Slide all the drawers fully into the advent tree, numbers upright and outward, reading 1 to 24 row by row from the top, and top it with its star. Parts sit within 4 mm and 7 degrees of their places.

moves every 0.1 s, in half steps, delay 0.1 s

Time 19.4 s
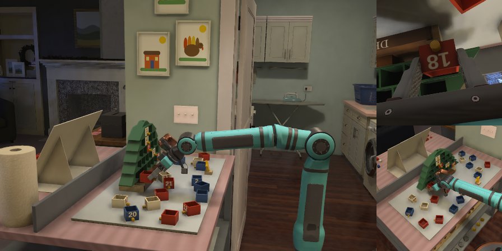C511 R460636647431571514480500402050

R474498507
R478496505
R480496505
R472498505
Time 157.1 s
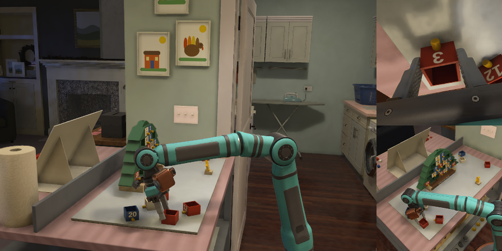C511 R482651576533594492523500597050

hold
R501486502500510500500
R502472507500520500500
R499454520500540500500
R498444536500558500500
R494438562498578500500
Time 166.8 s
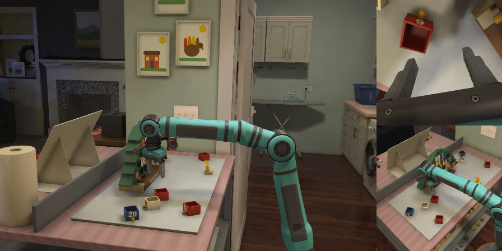C511 R469635637509599509435499576066

R517548456484582520500
R512540469490560515500
R507530479492538511500
R504518491497520505500
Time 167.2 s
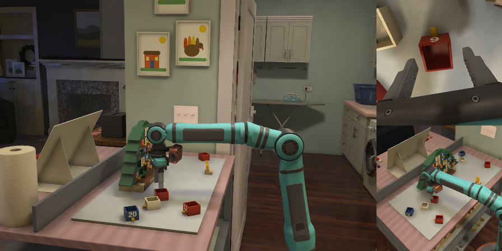C511 R471642630501600501470500596066

hold
hold
hold
R502504501
R502512501
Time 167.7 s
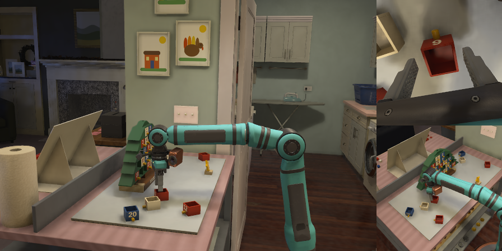C511 R471644630500600500474500597066

R502526501
R502534501499500502493
R502534501
R504526501
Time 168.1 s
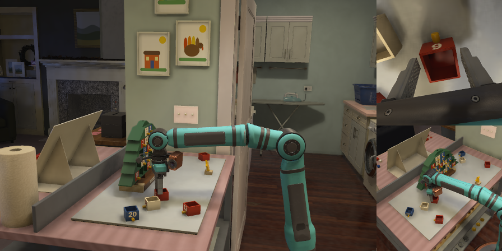C511 R471649630500600500474500597059

hold
hold
R502498501
R502498501500500500485
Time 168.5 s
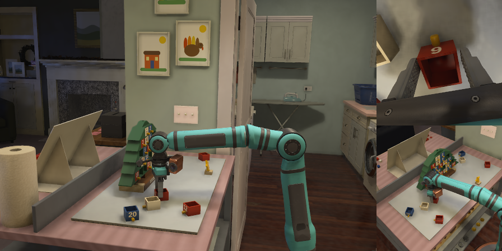C511 R471651630500600500474500597059

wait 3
R502498501500500500494
hold
hold
R502494501500494500500
R504488499500484500500
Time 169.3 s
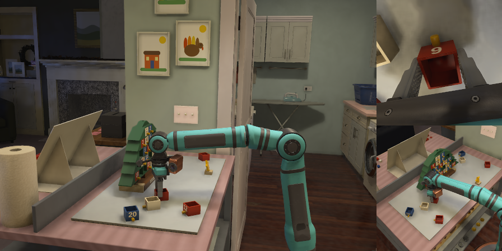C511 R471651630500600500473500596050

R505484497500466500500
R507482498500450500500
R508486497500428500500
R509490495500414500500
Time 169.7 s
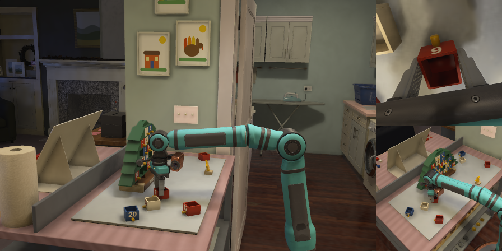C511 R471649630500600500450500587050

R509494493500402500500
R509496495500400500500
R509500495500404500500
R509502496501414502500
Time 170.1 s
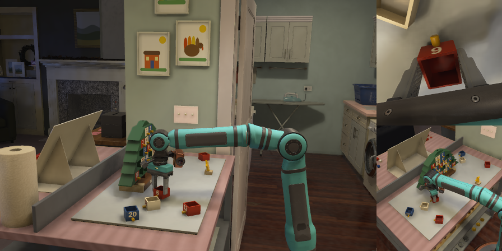C511 R473648629500600499411501546050

R507506496501432502500
R506508498501450502500
R504508499500470500500
R502508500
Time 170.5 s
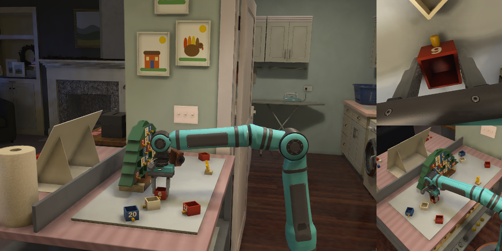C511 R473650628500600500401500516050

hold
hold
hold
hold
R504498502500500500515
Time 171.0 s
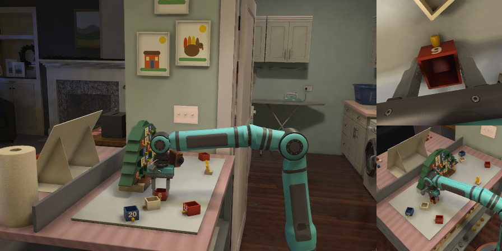C511 R473651628500600500401500512050

hold
hold
hold
R502498500506500499500
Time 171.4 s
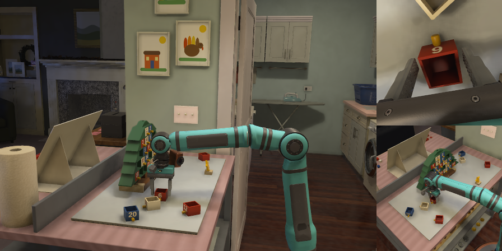C511 R473651628500600500401500512065

R502498498516500498500
R501498496538500497500
R501498496564500492500
R499498494585500491500
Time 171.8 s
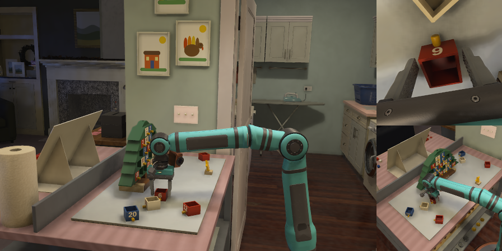C511 R473651628502598517401500512065

R498498493596500489500
R499496493589498490494
R500496494569500492500
R501494496545500497500
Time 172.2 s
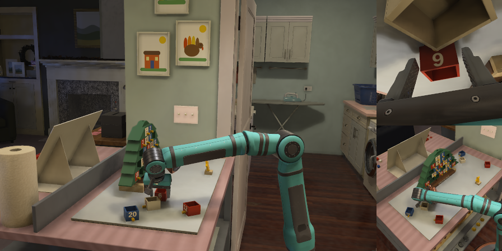C511 R473651627507580559401500512059

hold
R502498502508500499486
hold
hold
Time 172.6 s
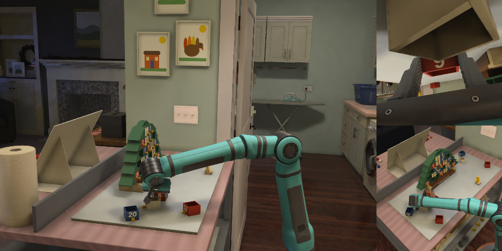C511 R473651626508571570401500512050

hold
R504498501500500500493
R504498501500500500504
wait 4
R502468502
R502438502
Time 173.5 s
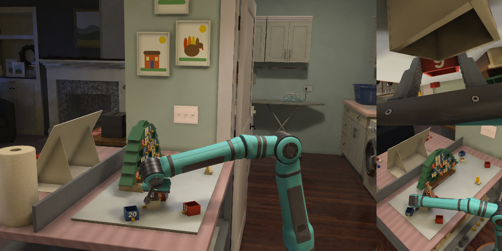C511 R473650626509571570401500512050

R504412502
R504410500
R504434500
hold
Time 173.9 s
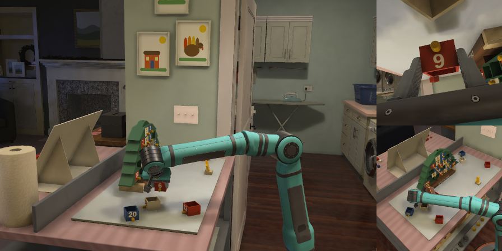C511 R473637626509571570401500512050

R502488502
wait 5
R504496502
hold
hold
R502494512500494500500
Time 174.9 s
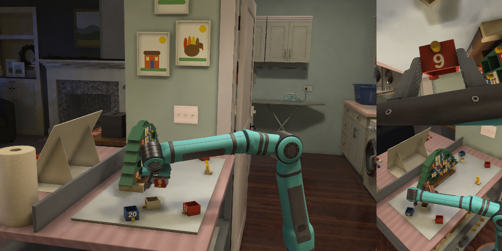C511 R473635626509571570401500512050

R503488527500486500500
R505478553500472500500
R508466580500460502500
R510454610500444502500
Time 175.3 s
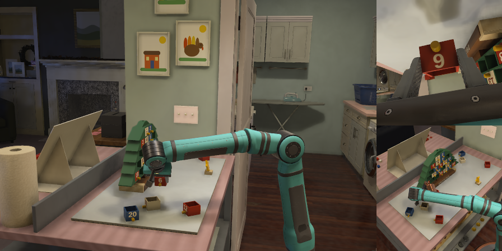C511 R473634630504571570400501505050

R511446629500434502500
R511440641501426503500
R511438644501426503500
R511440642501426503500
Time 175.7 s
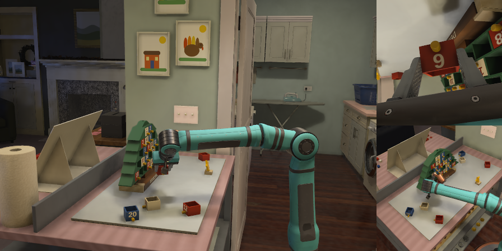C511 R474625652477572566406500466050

R511440638502428501500
R511444634503430503500
R512444630503432503500
R510446625502434503500
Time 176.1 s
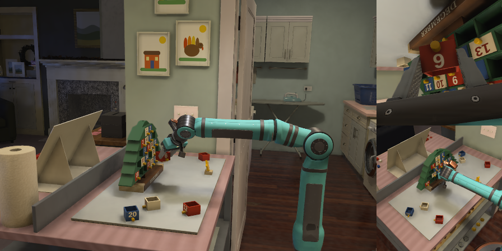C511 R475618672455572553424500435050

R510446623502438503500
R507448619501440502500
R503450617501442502500
R497456599500450502500
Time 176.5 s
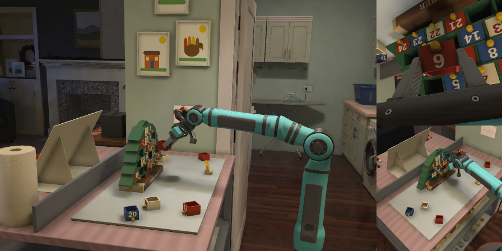C511 R477609693438572533453500412050

R492464580502460502500
R490476551502474502500
R489486528502484502500
R492494512
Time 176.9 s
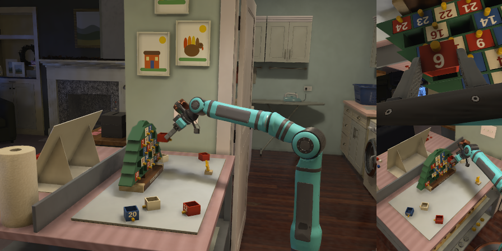C511 R475603709431571515478500402050

hold
R500498500500500500500
hold
hold
hold
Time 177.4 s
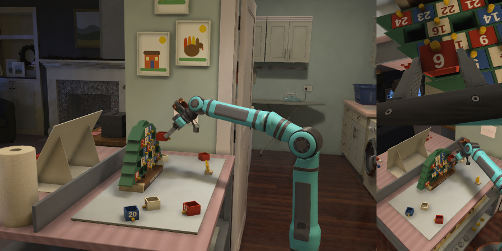C511 R474603710431571514480500402050

hold
R500496496
R500496494
hold
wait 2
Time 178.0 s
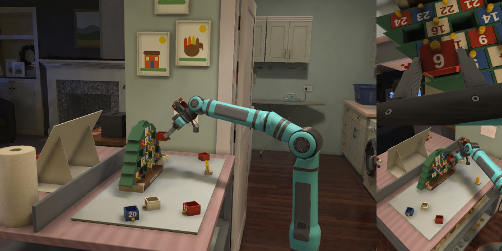C511 R474603709431571514480500402050

R492498498
R482498499
R476498501
R476498503
R480496503500500500500
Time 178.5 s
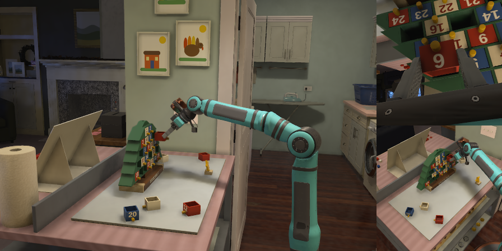C511 R471603709431571514480500402050

R480496503
R472496505
R462498506
R460498506
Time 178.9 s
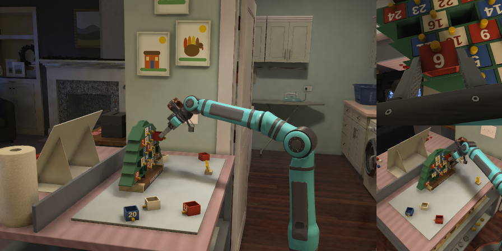C511 R467603710431571514480500402050

R466498505
R478496503
hold
hold
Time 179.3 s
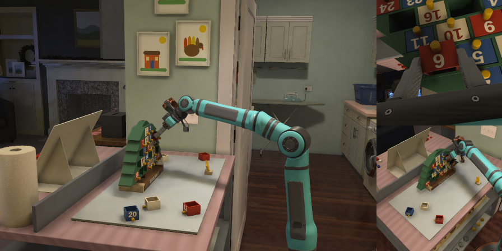C511 R461603711431571514480500402050

hold
hold
R502498498500500500510
R502498498500500500508
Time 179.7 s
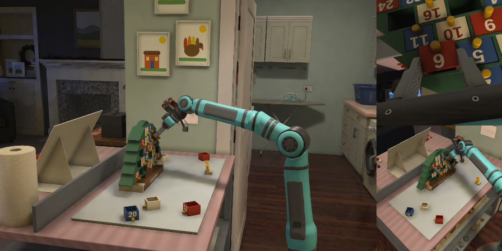C511 R461603712431571514480500402050

hold
hold
R510498496
R524500493
R534500491
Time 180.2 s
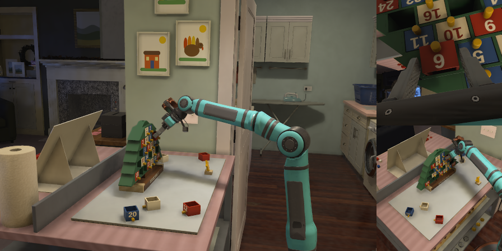C511 R461603711431571514480500402058

R532498491
R520498495
hold
R502498498500500500463
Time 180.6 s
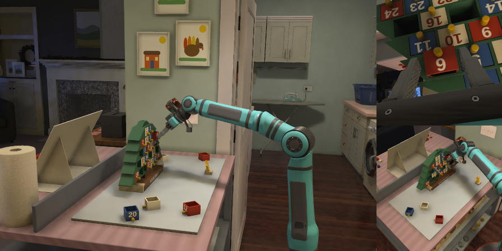C511 R466603710431571514480500402058

R500498498
R492498500
R480498503
R472498505
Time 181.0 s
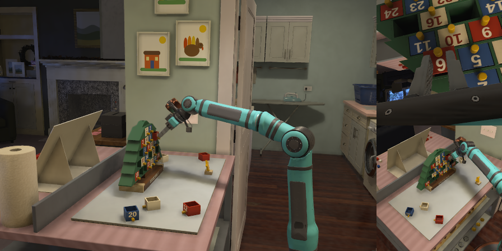C511 R465603711431571514480500402021

R470498505
R478498503
R486496501
R492496500
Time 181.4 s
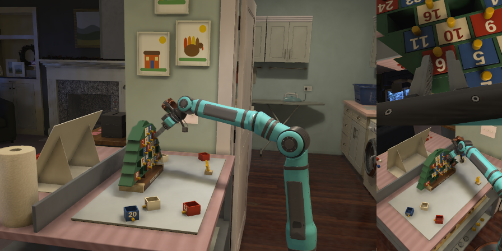C511 R460603712431571514480500402021

hold
hold
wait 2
R512498499500502500500
R526500499500504500508
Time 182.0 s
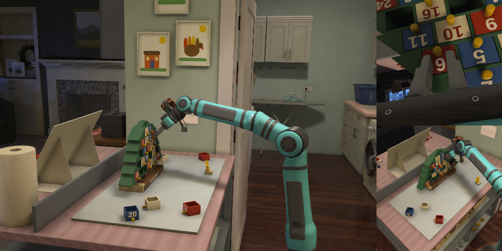C511 R459603712431571514480500402021

R544510512500508500500
R555522528500512498517
R556542559500516498500
R551558586500520498514
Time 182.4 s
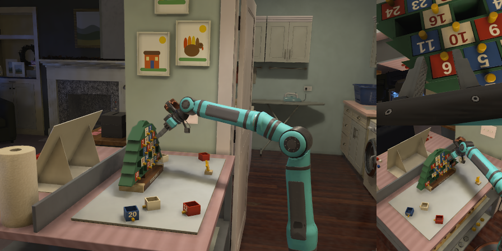C511 R466606714432571517475500403043

R542570609500524496500
R537576621500526496507
R534578626500526496500
R533582627500526496500
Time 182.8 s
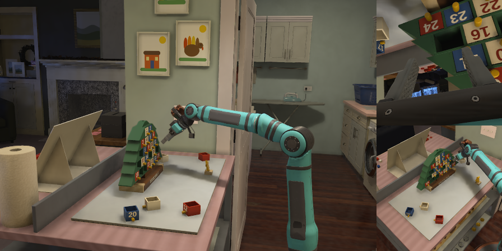C511 R473617732436572526463500407064

R531580629500526498500
R529580627500528498500
R516576619500526498500
R501570607499524498500
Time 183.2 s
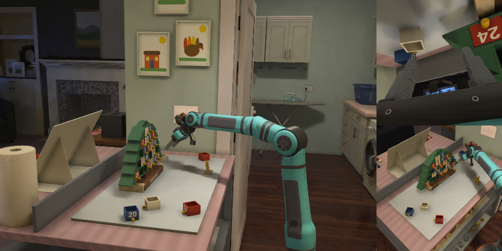C511 R477630752441573533451499413064

R476560587501520498500
R459548566501514497500
R452530539501510497500
R457516521
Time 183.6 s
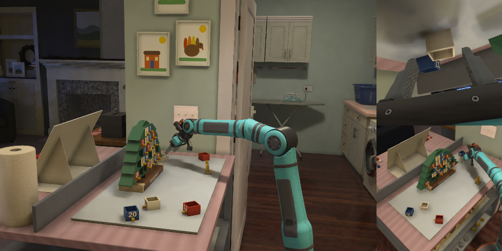C511 R474642769446574540440500420064

R473506507
R487498501
hold
hold
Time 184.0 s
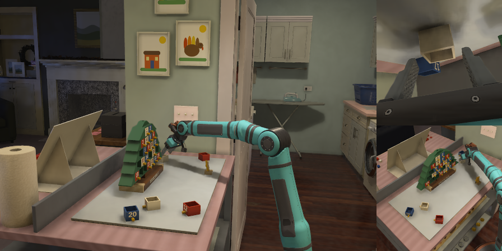C511 R469643771448575541439500421064

R498504501
R492512506
R483524512
R478532516500500500495
R480532515
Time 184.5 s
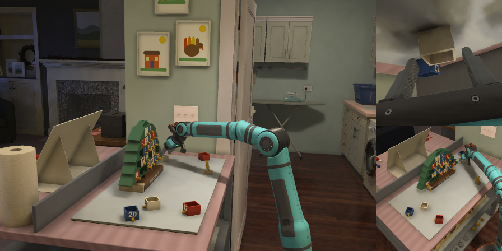C511 R467646772448575541439500421064

R483524512
R492512506
hold
R501498497
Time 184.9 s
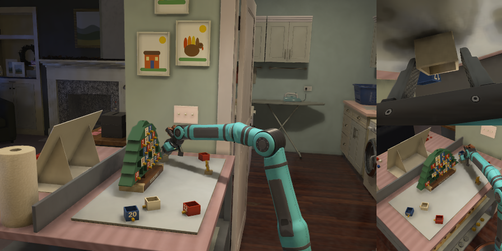C511 R464651775448575541439500421059

R501496497501500502485
hold
hold
hold
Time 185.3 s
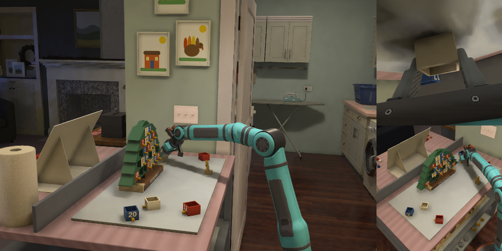C511 R464651775447574541439500421050

hold
R501498497500500500493
R501498497500500500504
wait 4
R513492495500502500500
R527488491500506500500
R549480481500518500500
R564472468500530500500
R570466452502548499500
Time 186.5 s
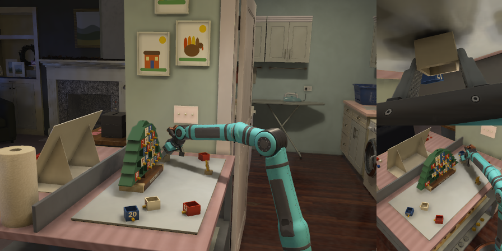C511 R469649773449574543435500424050

R570464439500562500500
R560464429501572497500
R552466426499580498500
R547468421500584497500
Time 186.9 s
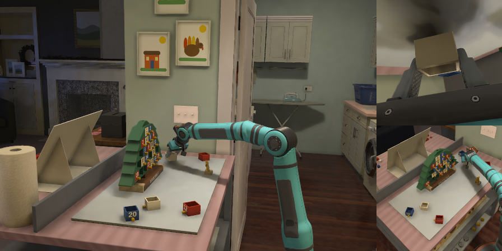C511 R480644763467575558413500451050

R547468419500590500500
R546472418501588498500
R540484426501582498500
R532504441501566498500
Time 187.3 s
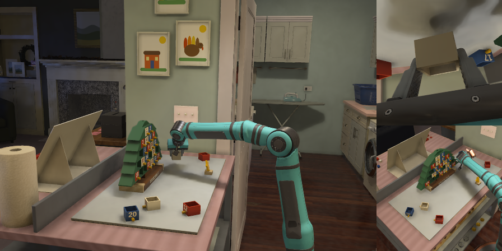C511 R488640750499575567400499499050

R521526462500548500500
R513542477498530500500
R507552488498518500500
R502548496
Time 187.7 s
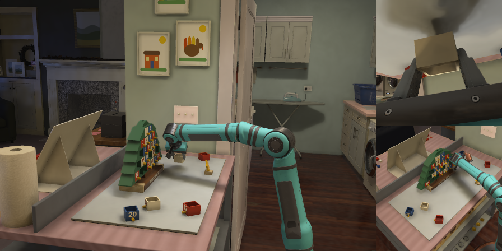C511 R491643744516574565403499524050

R502536498500506500500
R502522498
hold
hold
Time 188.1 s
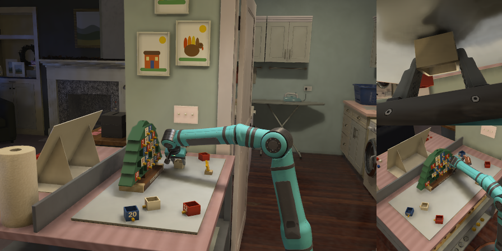C511 R491650744519575564404500529050

hold
R500496498500500500515
hold
hold
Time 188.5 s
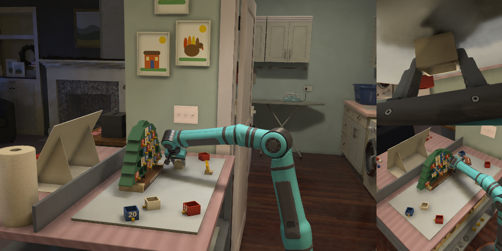C511 R491651744519575564404500529065

hold
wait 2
R502486500500492500500
R502472500500480500500
R504458500500460500500
